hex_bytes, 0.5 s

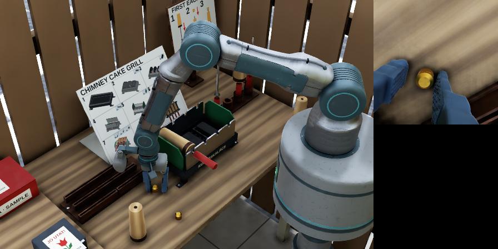R -127 1309 1202, 0 100 0, -100 0 7, 38. Base. Camera 1325, 0 65 76, 100 0 0

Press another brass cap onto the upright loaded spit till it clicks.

7FF7EE81C8088007F7FF4800800800
